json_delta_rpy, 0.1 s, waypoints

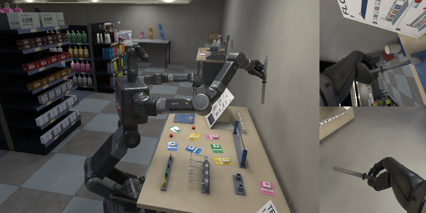R 685 -386 495, 69 -52 -50, 60 80 0, 10, tips 15 32 124, 24 57 126, 5 58 125, -10 43 56, -22 41 51. L 685 403 196, 2 80 -60, -100 0 -2, 9, tips 16 -33 124, 24 -58 125, 6 -56 125, -10 -43 56, -22 -42 51. Base. Camera -257 -1324 827, 30 87 -40, 95 -32 1

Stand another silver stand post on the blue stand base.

{"right": {"position": {"x": -0.2, "y": -0.1, "z": 0.1}, "rotation": {"roll": 0.0, "pitch": 0.5, "yaw": 0.0}, "grip": 0.00, "thumb": {"thumb_x": 1.5, "thumb_y": 15.2, "thumb_z": -5.0}, "index": {"index_x": -1.8, "index_y": -8.4, "index_z": -3.4}, "middle": {"middle_x": 0.7, "middle_y": -7.1, "middle_z": -3.1}, "ring": {"ring_x": -0.1, "ring_y": 0.3, "ring_z": -0.2}, "little": {"little_x": 0.7, "little_y": -1.0, "little_z": 1.0}}, "left": {"position": {"x": 0.0, "y": 0.2, "z": -11.8}, "rotation": {"roll": 0.6, "pitch": 0.0, "yaw": 0.0}, "grip": 0.00, "thumb": {"thumb_x": 2.2, "thumb_y": -13.9, "thumb_z": -4.5}, "index": {"index_x": -2.1, "index_y": 9.9, "index_z": -3.1}, "middle": {"middle_x": 0.3, "middle_y": 3.8, "middle_z": -2.0}, "ring": {"ring_x": 0.4, "ring_y": 1.2, "ring_z": 0.1}, "little": {"little_x": 0.4, "little_y": 0.3, "little_z": 0.3}}, "base": {"forward": 0.0, "left": -0.1, "turn_left": 0.0}}
